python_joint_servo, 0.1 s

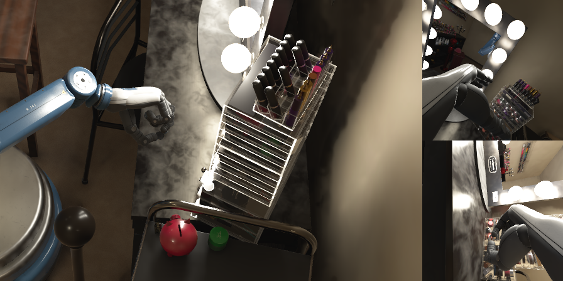R joints 6 19 -56 89 -49 -48 33, 613 -56 85, 56 -42 -71, 73 66 18, 5, tips 24 47 155, 25 83 157, 9 62 95, -14 58 85, -30 57 77. L joints -13 17 -14 140 5 -48 83, 586 88 516, 50 -78 -38, -85 -52 -6, 136, tips 21 15 175, 30 -148 177, 6 -149 178, -18 -150 173, -40 -147 146. Torso joints 672. Camera 575 -1093 1608, 9 56 -82, 99 2 12
right.servo_j([0.105, 0.327, -0.984, 1.555, -0.857, -0.841, 0.580])
right.gripper.move(0.005)
right.move_thumb(0.024, 0.047, 0.155)
right.move_index(0.025, 0.083, 0.157)
right.move_middle(0.009, 0.062, 0.095)
right.move_ring(-0.014, 0.058, 0.085)
right.move_little(-0.030, 0.057, 0.077)
left.servo_j([-0.228, 0.302, -0.251, 2.444, 0.084, -0.832, 1.441])
left.gripper.move(0.136)
left.move_thumb(0.021, 0.015, 0.175)
left.move_index(0.030, -0.148, 0.177)
left.move_middle(0.006, -0.149, 0.178)
left.move_ring(-0.018, -0.150, 0.173)
left.move_little(-0.040, -0.147, 0.146)
torso.move(0.672)

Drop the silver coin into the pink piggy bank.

right.servo_j([0.060, 0.316, -0.921, 1.645, -0.875, -0.926, 0.648])
right.gripper.move(0.000)
right.move_thumb(0.025, 0.051, 0.153)
right.move_index(0.026, 0.079, 0.155)
right.move_ring(-0.014, 0.059, 0.084)
right.move_little(-0.030, 0.057, 0.076)
left.servo_j([-0.227, 0.301, -0.251, 2.444, 0.083, -0.833, 1.440])
